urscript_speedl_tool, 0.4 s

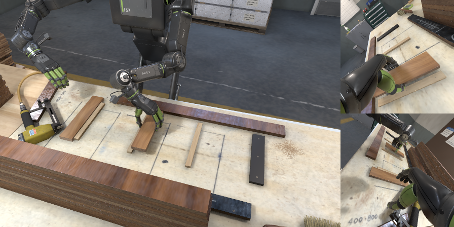R -494 655 908, 15 98 -9, 81 -18 -55, 78, tips 15 0 124, 21 93 125, 4 93 125, -12 93 121, -28 95 107. L -88 736 712, 2 99 -13, -96 6 26, 55, tips 15 -13 124, 21 -83 126, 4 -84 125, -12 -84 122, -28 -80 110. Camera 785, 0 68 73, 100 0 0

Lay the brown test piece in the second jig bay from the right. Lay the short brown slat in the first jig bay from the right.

speedl(in_tool([0.000, -0.001, 0.000, 0.00, 0.00, 0.00]), a=5) # right
rq_move(47) # right
set_thumb([0.000, 0.000, 0.000]) # right
set_index([0.000, 0.000, 0.000]) # right
set_middle([0.000, 0.000, 0.000]) # right
set_ring([0.000, 0.000, 0.000]) # right
set_little([0.000, 0.000, 0.000]) # right
speedl(in_tool([-0.014, 0.215, 0.005, 0.00, 0.00, 0.00]), a=5) # left
rq_move(149) # left
set_thumb([0.000, 0.000, 0.000]) # left
set_index([0.000, 0.000, 0.000]) # left
set_middle([0.000, 0.000, 0.000]) # left
set_ring([0.000, 0.000, 0.000]) # left
set_little([0.000, 0.000, 0.000]) # left
